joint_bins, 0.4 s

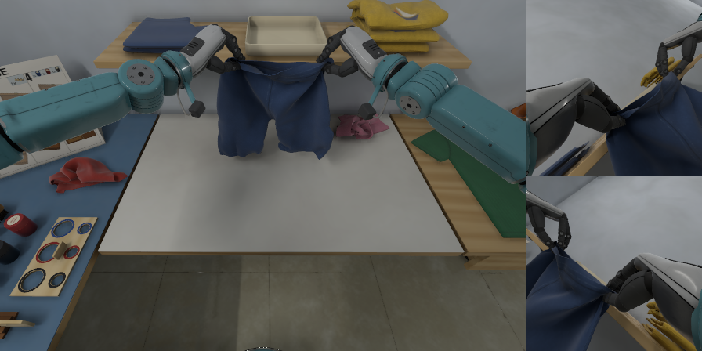R joints 66 42 -58 88 42 -7 26, 674 -135 361, 68 48 -56, 46 32 83, 0, tips 15 34 123, 22 48 125, 5 46 124. L joints 83 36 -84 85 141 10 -61, 675 56 363, 64 -52 -56, -43 36 -83, 0, tips 15 -36 125, 21 -50 125, 5 -48 126. Torso joints 354. Base. Head 0 50. Camera 130 0 606, 65 0 -76, 0 -100 0

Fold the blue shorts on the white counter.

132 124 118 115 131 139 126 0 128 128 128 128 128 128 128 128 128 112 121 146 116 111 118 129 0 128 128 128 128 128 128 128 128 128 128 128 128 128 128 128
